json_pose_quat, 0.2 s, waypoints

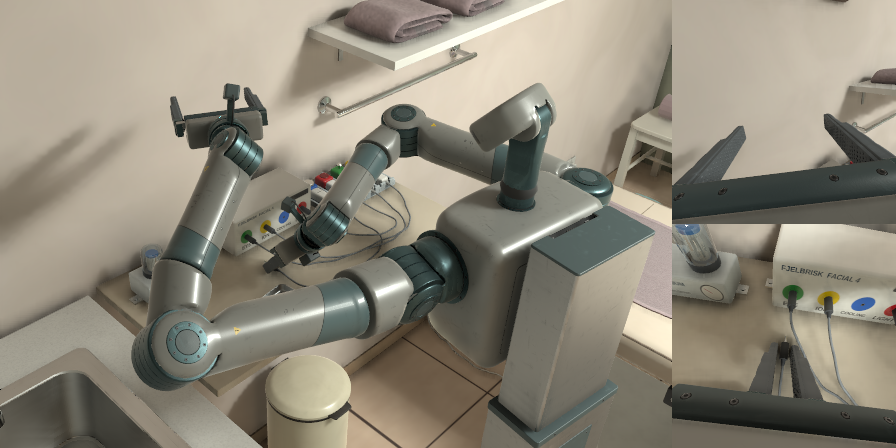R 526 219 929, 64 11 -76, 16 -99 0, 21. L 529 350 1378, 93 -35 -9, -34 -94 3, 128. Camera -661 974 2020, 65 -51 -57, -60 -80 3
{"right": {"position": [0.526, 0.219, 0.929], "rotation": [0.028, -0.935, -0.077, -0.344], "gripper": 0.021}, "left": {"position": [0.529, 0.350, 1.378], "rotation": [0.130, 0.729, -0.118, 0.662], "gripper": 0.128}}

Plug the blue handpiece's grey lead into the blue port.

{"right": {"gripper": 0.000}, "left": {"position": [0.529, 0.349, 1.378]}}
